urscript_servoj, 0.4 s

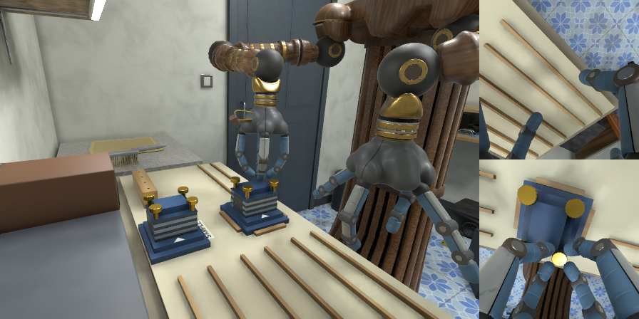R joints 20 87 -97 109 81 -80 -153, 583 79 129, 7 7 -100, -46 -89 -10, 28, tips 0 -23 179, 24 0 179, 0 24 179, -24 0 179. L joints 77 95 -105 123 86 -74 50, 531 409 115, 0 0 -100, -100 -6 0, 88, tips 0 54 179, 146 0 158, 0 -54 179, -146 0 157. Torso joints 366. Camera 951 688 391, -42 -85 -31, -90 44 2
servoj([0.3460, 1.5221, -1.6916, 1.9010, 1.4143, -1.3973, -2.6642]) # right
rq_move(219) # right
set_thumb([0.000, -0.023, 0.179]) # right
set_index([0.024, 0.000, 0.179]) # right
set_middle([0.000, 0.024, 0.179]) # right
set_ring([-0.024, 0.000, 0.179]) # right
servoj([1.3406, 1.6584, -1.8327, 2.1511, 1.4981, -1.2986, 0.8667]) # left
rq_move(140) # left
set_thumb([0.000, 0.054, 0.179]) # left
set_index([0.146, 0.000, 0.158]) # left
set_middle([0.000, -0.054, 0.179]) # left
set_ring([-0.146, 0.000, 0.157]) # left
set_torso([0.366])

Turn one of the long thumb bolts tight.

servoj([0.3465, 1.5185, -1.6937, 1.9030, 1.4069, -1.3963, -2.5308]) # right
rq_move(248) # right
set_thumb([0.000, -0.011, 0.173]) # right
set_index([0.007, 0.000, 0.171]) # right
set_middle([0.000, 0.007, 0.171]) # right
set_ring([-0.006, 0.000, 0.171]) # right
servoj([1.3406, 1.6588, -1.8321, 2.1510, 1.4991, -1.2990, 0.8665]) # left
set_thumb([0.000, 0.055, 0.179]) # left
set_index([0.146, 0.000, 0.157]) # left
set_ring([-0.146, 0.000, 0.158]) # left
